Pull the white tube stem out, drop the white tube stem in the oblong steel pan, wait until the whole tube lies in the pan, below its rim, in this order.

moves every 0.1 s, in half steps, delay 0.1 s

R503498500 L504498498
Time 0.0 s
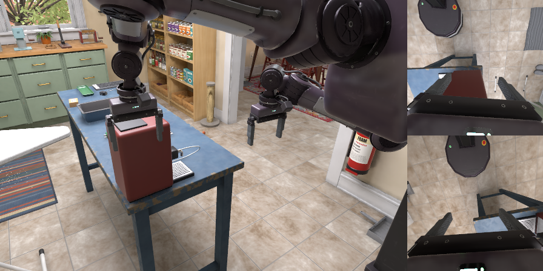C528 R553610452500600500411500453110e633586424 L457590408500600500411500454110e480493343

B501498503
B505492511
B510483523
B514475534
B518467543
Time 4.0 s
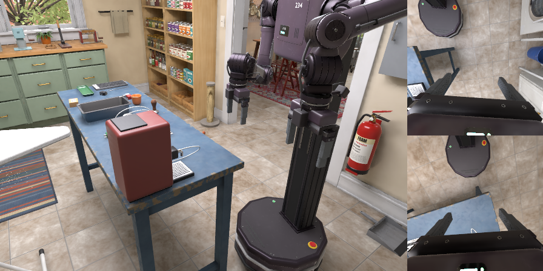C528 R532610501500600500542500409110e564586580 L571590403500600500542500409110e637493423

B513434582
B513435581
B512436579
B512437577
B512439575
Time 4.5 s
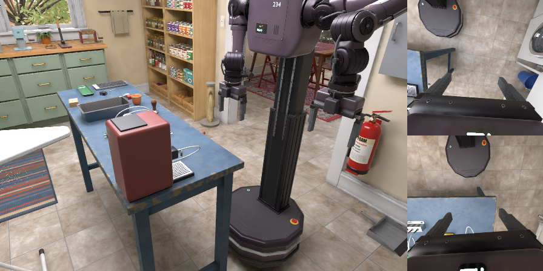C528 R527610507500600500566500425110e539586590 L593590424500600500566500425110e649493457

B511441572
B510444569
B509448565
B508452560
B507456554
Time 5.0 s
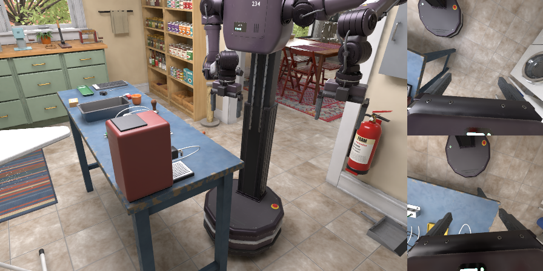C528 R522610511500600500584500445110e510586594 L607590449500600500584500445110e653493497

B507460549
B506464544
B505469538
B503475531
B502480524
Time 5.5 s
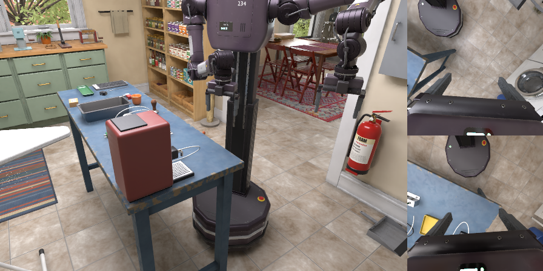C528 R518610512500600501592500461110e491586593 L612590466500600500592500460110e649493523

B502485518
B502491512
hold
hold
hold
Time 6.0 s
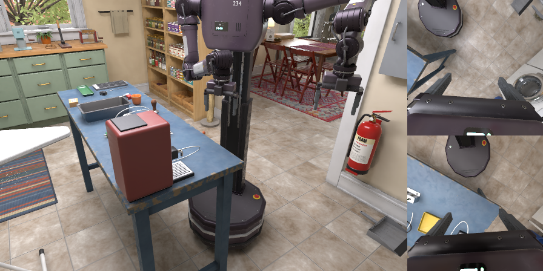C528 R517610513500600501594500465110e485586591 L614590471500600500594500465110e647493531

hold
hold
hold
hold
hold
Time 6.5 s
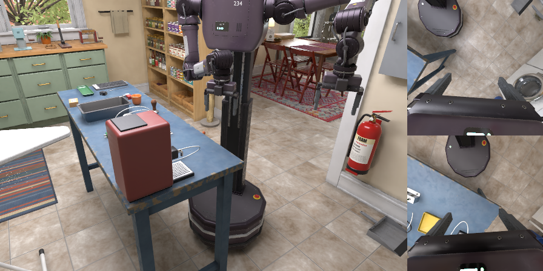C528 R517610513500600501594500465110e485586592 L614590471500600500594500465110e647493531

hold
R491500498496504499494
R478502493492510497478
R463504486486516495500
R450506479481520493462
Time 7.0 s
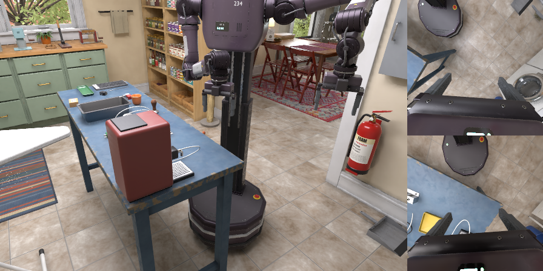C528 R514610511502600496592497460110e484586593 L614590471500600500594500465110e647493531

R444506474477524490500
R445506473477526490460
R448508472477524490469
R451510472476522489475
R456510471475520486500
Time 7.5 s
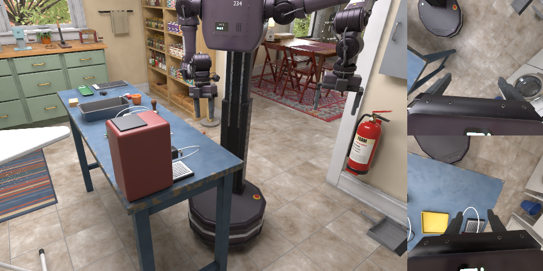C528 R498613502508596472578476442047e482588604 L614590471500600500594500465110e647493531

R461510475478518486500
R475506486486510492500
R492500497494504498500
R499498502
hold
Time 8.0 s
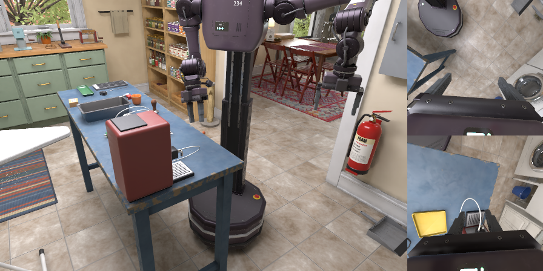C528 R493615498512591461571465438047e488587608 L614590471500600500594500465110e647493531

hold
hold
R497500500498500499495e504498485
R486504489489506491500e515498491
R477510480482510484500e518498503
R479514491483510482500e508498503
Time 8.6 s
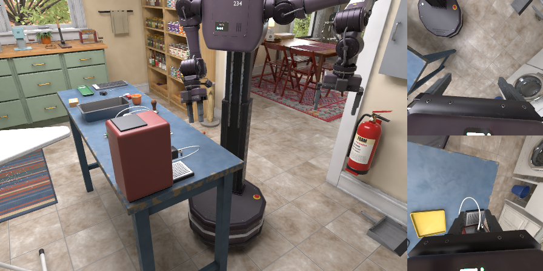C528 R492614497512591459570463438047e489587607 L614590471500600500594500465110e647493531

Re497500500
Re485502493
R499502504498500496496e479504488
R490506490490504490500e485502496
R480512480481508483495e497500508
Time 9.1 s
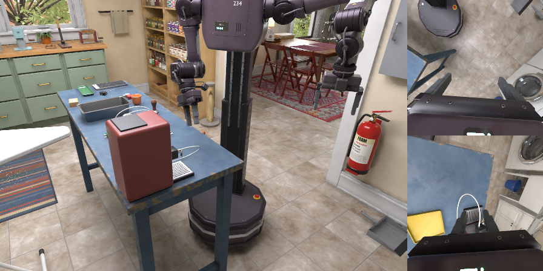C528 R489616495516586451564453439038e486588607 L614590471500600500594500465110e647493531

R474514475476510479500
R471512475476512479496
R471512475476512479500
R471512475474512478495
R473512476474512478500
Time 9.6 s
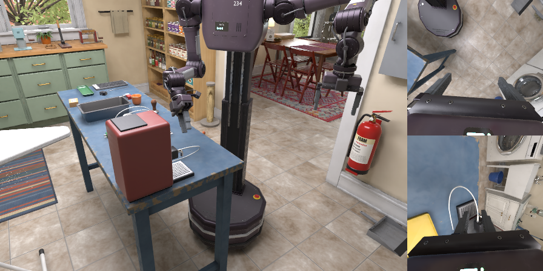C528 R482620487526568431545428446024e488587609 L614590471500600500594500465110e647493531

R474512478477512480500
R478508483482510484500
R483504489487506490500
R491502495494504495500
hold
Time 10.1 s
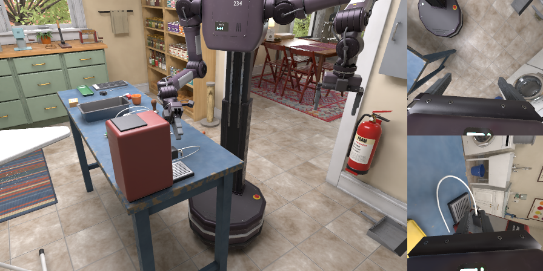C528 R477623482529551419529415456024e488587608 L614590471500600500594500465110e647493531

hold
hold
hold
R499498504
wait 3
R498504493498498499500
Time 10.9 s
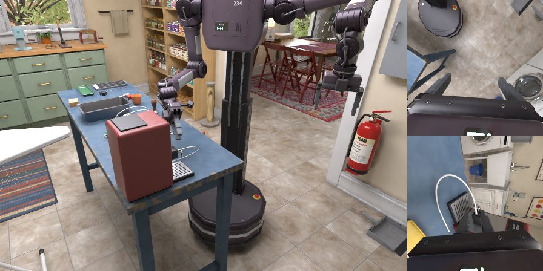C528 R476623482528551419528414457024e489587608 L614590471500600500594500465110e647493531

R497508480
R497516465500496500500
R499522456500496500500
R501520460500496500500
R505516471
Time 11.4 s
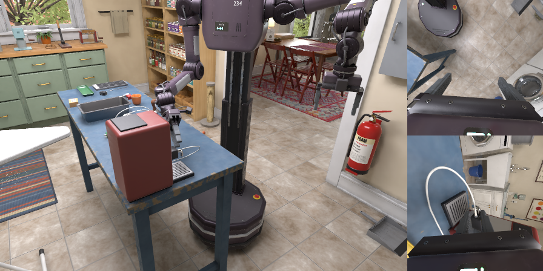C528 R477628472531550419529414458024e484587598 L614590470500600500594500465110e647493531

R506512479
R505510486
R502504494
R500500500
hold
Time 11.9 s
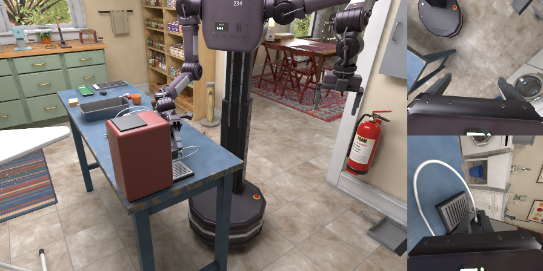C528 R478630468532550420529414458024e483587595 L614590471500600500594500465110e647494531

R499498502500500500476
hold
hold
hold
R499500504
hold
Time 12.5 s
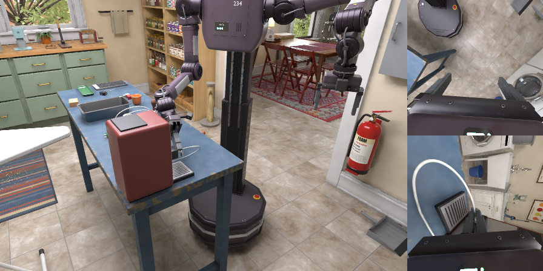C528 R478630467532550419530414458005e483587595 L614590471500600500594500465110e647493531

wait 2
R508500509
R516500515
R527498524
R532494530
R524480528502500501500
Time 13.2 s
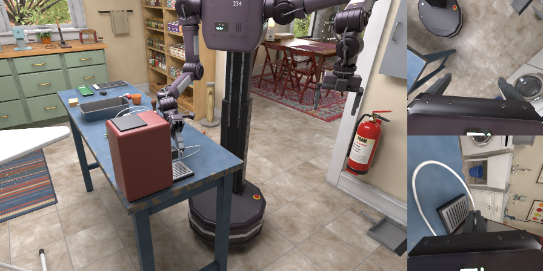C528 R482630471531551420530414458005e487587599 L614590470500600500594500465110e647494531

R513464525502502504500
R496438525504502505500
R484416528505502506500
R478406531508502509500
R475406536509504507500
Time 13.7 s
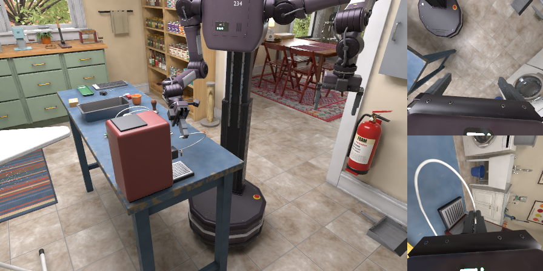C528 R483617477528554421532417455005e490587605 L614590471500600500594500465110e647493531

R464414543509504507500
R452426552510502510500e472504491
R438446561510502510500e460504489
R425468568508504509500e464502485
R419484572508504509500e435504505
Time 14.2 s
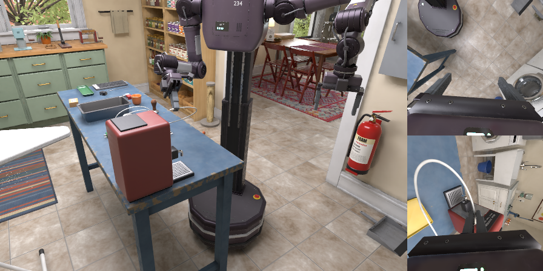C528 R470595492519564425538425446005e485588605 L614590471500600500594500465110e647493531

R418498573508502509500e396500536
R418502573508502509500e381488560
R419504576509502507500e383476574
R420504574507502508500e392460584
R421504573507502508500e406450586
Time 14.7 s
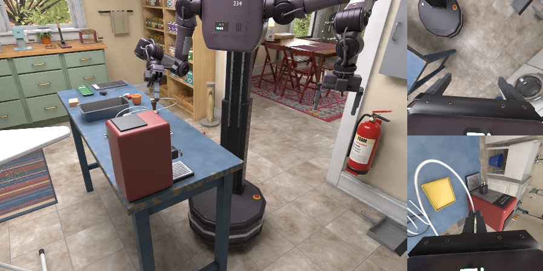C528 R450595509512570430542433439005e462585618 L614590471500600500594500465110e647493531

R419504572507502508500e416438586
R419504572508502506500e428428583
R421504573508502506500e440420580
R422504571508500506500e455422571
R422502571508500506500e474440553
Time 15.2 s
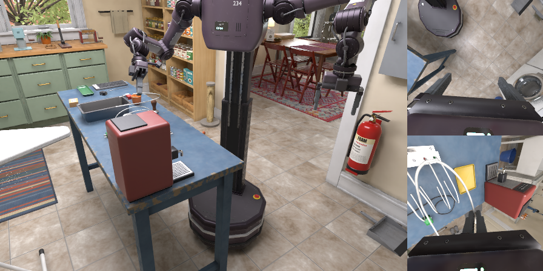C528 R428596529505576435545440434005e441567642 L614590471500600500594500465110e647493531

R422502571508500506500e483446545
R424504573509498505500e486452537
R423504574510498503500e484448533
R422504571510500503500e486456525
R422504571509500505500e492472514
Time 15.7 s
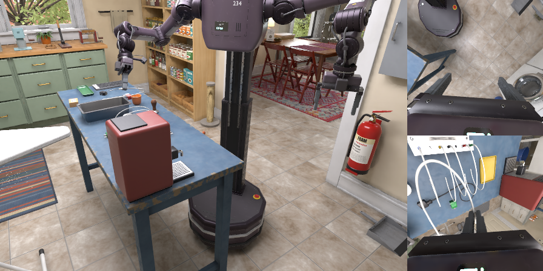C528 R406597549503581442549448430005e436551655 L614590471500600500594500465110e647493531

R424504573509498505500e491478508
R424504573510498503500e486476505
R424506573510498503500
R425508574508498503500
R430516575506500502500
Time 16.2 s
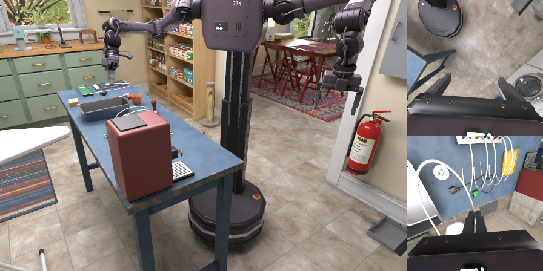C528 R384598569501586449552456427005e433544658 L614590471500600500594500465110e647493531

R437526575506500502500
R449530569
R460530558
R474522540
R485512526
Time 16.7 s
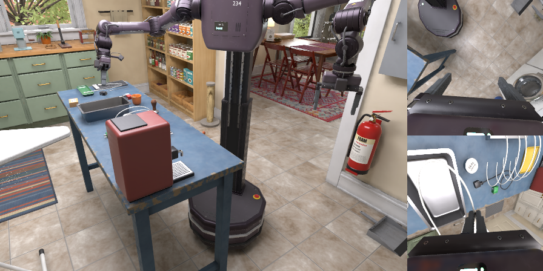C528 R368605588501588452553459426005e431541658 L613590471500600500594500465110e647493531

R495506514
hold
R503498500
hold
hold
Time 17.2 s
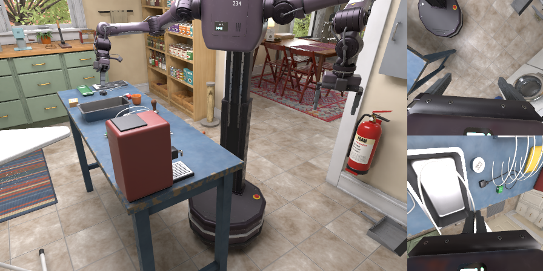C528 R366607591500588452553459425005e430540658 L613590471500600500594500465110e647493531

hold
hold
R504498501
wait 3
R500506503
R498518503
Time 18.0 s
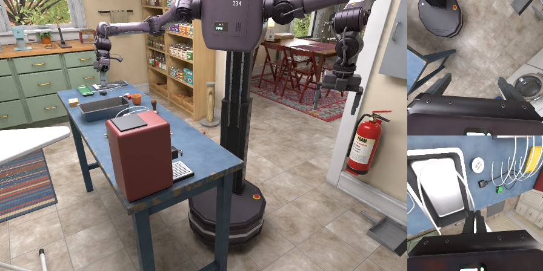C528 R366607591500588452553459425005e431541658 L613590471500600500594500465110e647493531

R493536502500498500500
R490554503500496500500e485498486
R492566504500496503500e487502485
R494574505502496504500
R498576503505498504500
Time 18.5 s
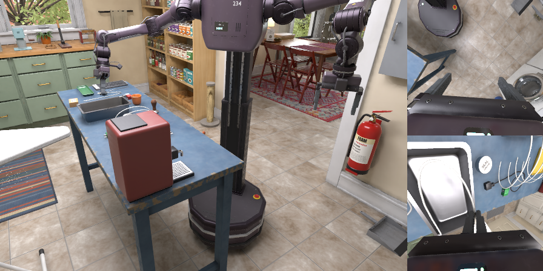C528 R364620591502588453555459427005e428541655 L613590471500600500594500465110e647493531

R500574503506500505500
R500568503505502506500
R502560501504502505500
R502550501
R502540501502500501500
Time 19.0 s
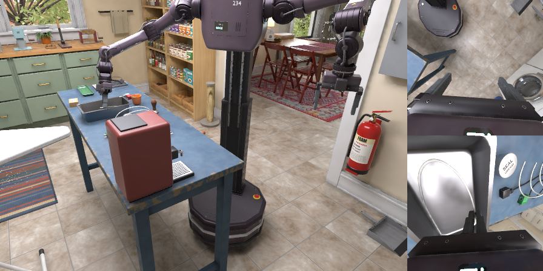C528 R364641591498590456556465425005e426547648 L613590471500600500594500465110e647493531

R502528501
R503520502
R502510504
hold
hold
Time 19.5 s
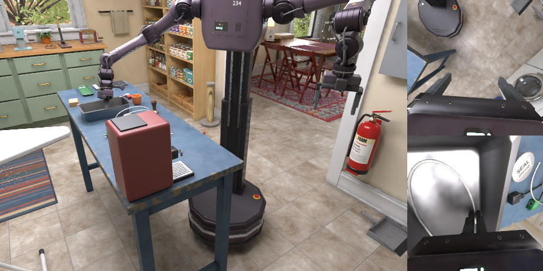C528 R364648592498590457556465425005e426549646 L613590471500600500594500465110e647493531

hold
R500498500500500500514
hold
R502498501
hold
hold
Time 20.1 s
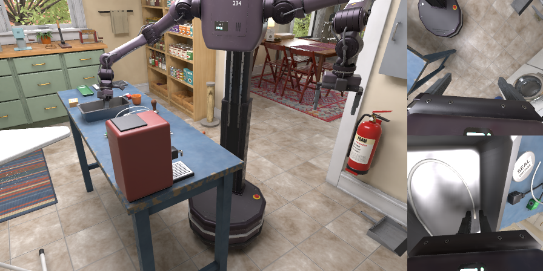C528 R364648592498590457556466425019e426549646 L613590471500600500594500465110e647493531

hold
R503492502
R502482504
R503464510
R502440514
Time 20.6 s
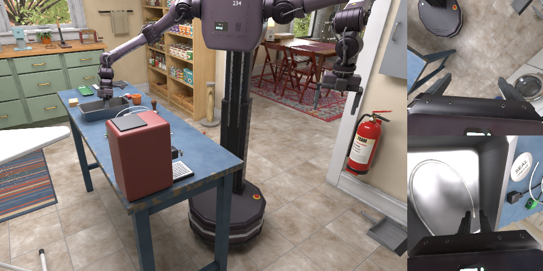C528 R364646592498590457556466425019e426548647 L613590471500600500594500465110e647493531

R504420521500500500540
R504406524500500500540
R504404521498500499540
R504414518498500499540
R503434515500500500540
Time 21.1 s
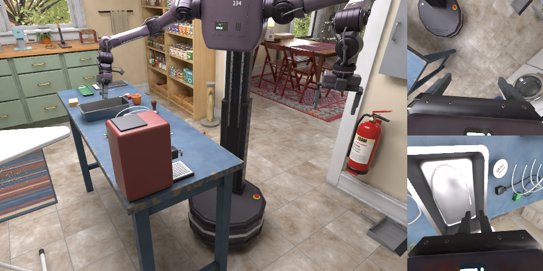C528 R364624597498590457556466425019e430541657 L614590471500600500594500465110e647493531

R501458511500498500540
R501476506500500500540
R502490501500500500540
R502498501498500499540
R502498501498500499540
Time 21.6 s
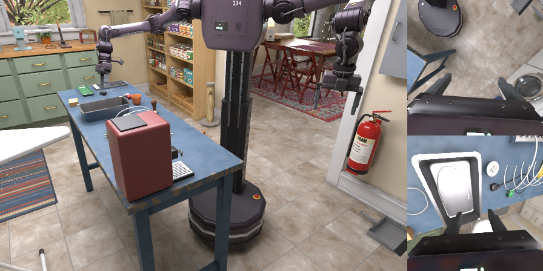C528 R364613599497590457556466425059e432538660 L613590471500600500594500465110e647493531

R502498501500500500540
R502498501500500500540
R503500502500500500530
hold
hold
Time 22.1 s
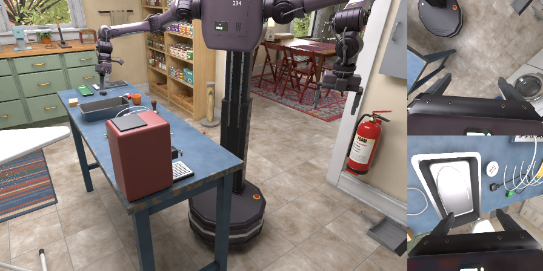C528 R364613599498590457556465425104e431538660 L613590471500600500594500465110e647493531

hold
hold
hold
hold
hold
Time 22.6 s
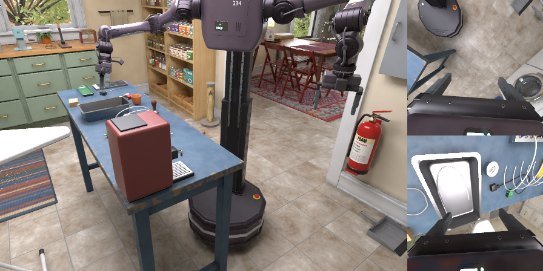C528 R364613599498590457556465425110e431538660 L613590471500600500594500465110e647493531

hold
hold
hold
hold
hold
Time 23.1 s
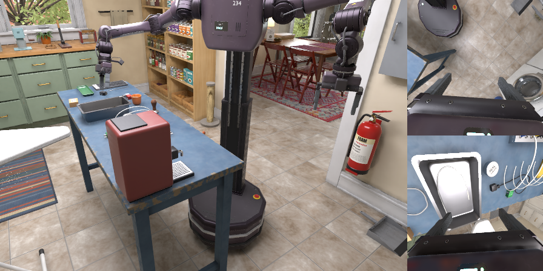C528 R364613599498590457556465425110e431538660 L613590471500600500594500465110e647493531

hold
hold
hold
hold
hold
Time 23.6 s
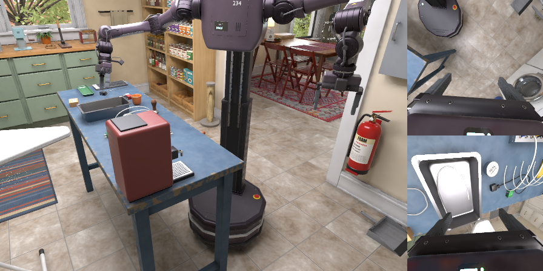C528 R364613599498590457556465425110e431538660 L613590471500600500594500465110e647493531

done
